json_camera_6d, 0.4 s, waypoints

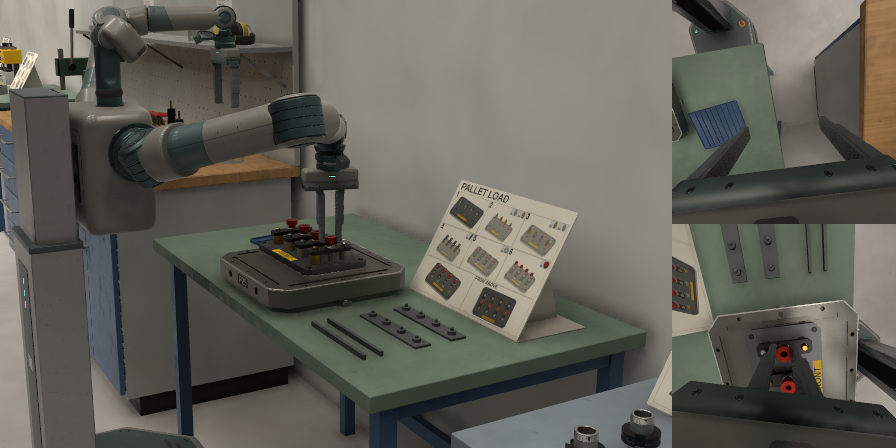R -14 30 2186, 0 97 24, -97 6 -22, 29. L -342 -382 2855, 0 97 24, -47 -21 86, 128. Base. Camera 703, 0 -97 -24
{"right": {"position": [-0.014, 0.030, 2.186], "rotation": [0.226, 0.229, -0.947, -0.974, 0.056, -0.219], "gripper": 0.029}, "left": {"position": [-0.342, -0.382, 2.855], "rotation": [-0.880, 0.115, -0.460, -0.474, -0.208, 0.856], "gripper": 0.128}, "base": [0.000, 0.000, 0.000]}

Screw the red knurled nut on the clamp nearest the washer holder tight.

{"right": {"position": [-0.015, 0.030, 2.186], "rotation": [0.585, 0.197, -0.787, -0.811, 0.144, -0.568], "gripper": 0.044}, "left": {"position": [-0.343, -0.382, 2.855], "rotation": [-0.880, 0.115, -0.460, -0.474, -0.206, 0.856], "gripper": 0.128}, "base": [0.000, 0.000, 0.000]}
